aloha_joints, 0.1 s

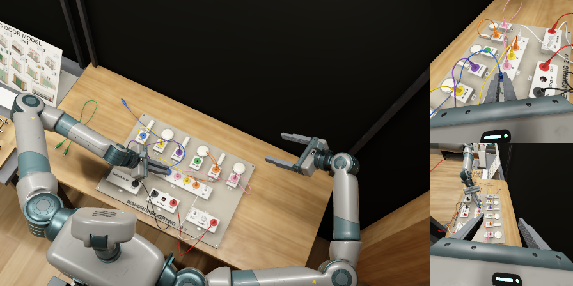R joints 103 65 -90 88 140 -71 -60, 630 -309 386, 14 80 -59, 98 -17 0, 100. L joints 75 48 -109 132 27 -39 50, 493 53 55, 35 -62 -70, -87 -50 0, 11. Torso joints 761. Base. Camera -93 -246 1751, 42 9 -90, 42 -90 11
[1.317, 0.831, -1.908, 2.306, 0.478, -0.680, 0.871, 0.08, 1.791, 1.140, -1.574, 1.542, 2.449, -1.241, -1.043, 0.78, 0.761, 0.000, 0.000, 0.000]

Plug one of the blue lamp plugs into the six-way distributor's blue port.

[1.311, 0.837, -1.904, 2.310, 0.467, -0.677, 0.872, 0.21, 1.790, 1.140, -1.574, 1.543, 2.449, -1.241, -1.043, 0.78, 0.762, 0.000, 0.000, 0.000]
